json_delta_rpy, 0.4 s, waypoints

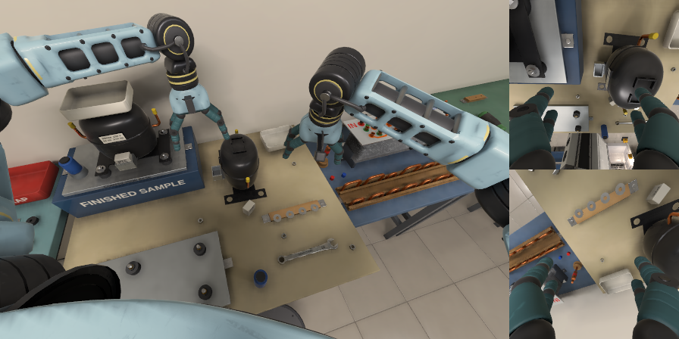R 494 -45 989, 19 -3 -98, -5 100 -4, 110, tips 18 -64 131, 19 63 131, -19 63 131, -19 -63 131. L 467 238 1005, -13 -10 -99, 50 -87 2, 110, tips 19 63 131, 19 -63 131, -19 -63 131, -19 63 131. Base. Camera 126 18 1380, 58 13 -81, 22 -97 0

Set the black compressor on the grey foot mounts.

{"right": {"position": {"x": -60.7, "y": 151.6, "z": -21.8}, "rotation": {"roll": -0.8, "pitch": -2.1, "yaw": 19.7}, "thumb": {"thumb_x": 0.1, "thumb_y": 0.0, "thumb_z": 0.0}, "index": {"index_x": 0.0, "index_y": 0.6, "index_z": 0.5}, "middle": {"middle_x": 0.0, "middle_y": -0.8, "middle_z": -0.1}, "ring": {"ring_x": 0.0, "ring_y": -0.3, "ring_z": 0.6}}, "left": {"position": {"x": 106.2, "y": -47.2, "z": -54.3}, "rotation": {"roll": -3.6, "pitch": 2.5, "yaw": -4.6}, "grip": 0.99, "thumb": {"thumb_x": -0.1, "thumb_y": 0.2, "thumb_z": -0.1}, "index": {"index_x": 0.0, "index_y": -0.7, "index_z": 0.5}, "ring": {"ring_x": 0.0, "ring_y": -0.4, "ring_z": 0.0}}, "base": {"forward": 0.1, "left": 0.0, "turn_left": 0.0}}
